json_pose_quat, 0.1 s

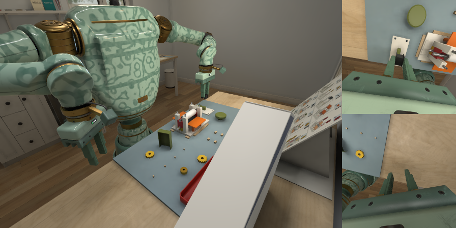R 366 -327 160, 0 0 -100, 50 -87 0, 31. L 320 281 112, 0 0 -100, -3 -100 0, 21. Base. Camera 739 -423 450, -61 63 -49, 74 67 -7
{"right": {"position": [0.366, -0.327, 0.160], "rotation": [0.001, -0.966, -0.259, 0.001], "gripper": 0.031}, "left": {"position": [0.320, 0.281, 0.112], "rotation": [0.001, -1.000, 0.017, 0.001], "gripper": 0.021}, "base": [0.000, 0.000, 0.000]}

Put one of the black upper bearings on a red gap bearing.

{"right": {"position": [0.367, -0.327, 0.160]}, "left": {"position": [0.331, 0.229, 0.135], "rotation": [0.001, -1.000, 0.008, 0.002], "gripper": 0.000}}
